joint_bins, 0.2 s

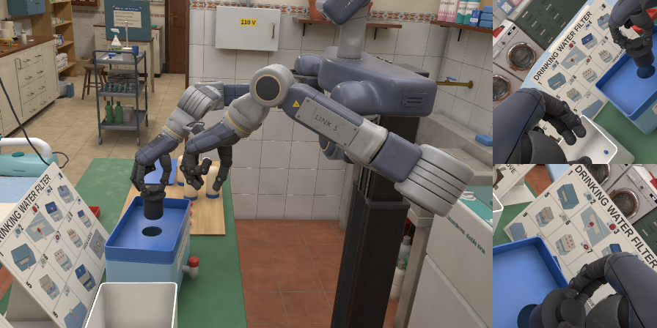R joints 5 85 -81 84 53 -78 56, 519 96 263, 0 -1 -100, 92 39 0, 23, tips 15 28 124, 24 66 125, 7 66 125, -10 43 56, -22 42 51. L joints 95 97 -61 113 107 -76 3, 389 331 386, 1 0 -100, -94 34 -1, 20, tips 15 -29 124, 24 -65 125, 7 -64 125, -10 -40 66, -21 -39 59. Torso joints 652. Base. Camera 405 1115 740, -11 -92 -37, -99 9 6

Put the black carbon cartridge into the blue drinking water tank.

123 122 124 123 122 133 129 23 128 128 128 128 128 128 128 128 128 128 128 128 128 128 128 128 128 128 128 128 128 128 55 128 128 128 128 128 128 128 128 128 128 128 128 128 128 128 128 128 128 128
